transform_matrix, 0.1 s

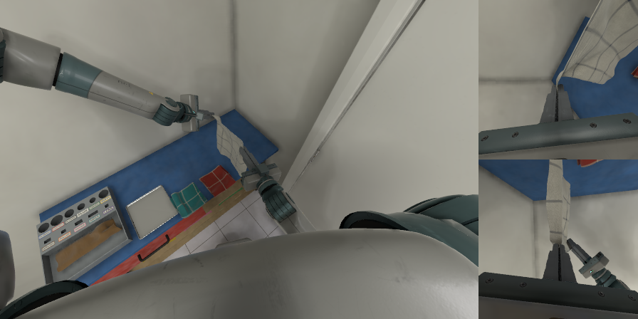R 487 -108 1064, 96 21 -19, -18 97 16, 2. L 698 -8 1072, 54 -52 -67, -70 16 -69, 2. Base. Head -12 58. Camera 121 -14 1608, 51 -11 -85, -21 -98 0
right matrix: -0.216 -0.184 0.959 0.487 0.118 0.970 0.213 -0.108 -0.969 0.160 -0.188 1.064; gripper: 0.002
left matrix: -0.465 -0.705 0.536 0.698 -0.841 0.161 -0.517 -0.008 0.278 -0.691 -0.668 1.072; gripper: 0.002
base: 0.000 0.000 0.000
head: -0.210 1.014

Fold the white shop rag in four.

right matrix: -0.330 -0.193 0.924 0.486 0.054 0.973 0.223 -0.110 -0.942 0.123 -0.311 1.054; gripper: 0.000
left matrix: -0.465 -0.704 0.536 0.699 -0.841 0.162 -0.517 -0.007 0.277 -0.691 -0.667 1.059; gripper: 0.000
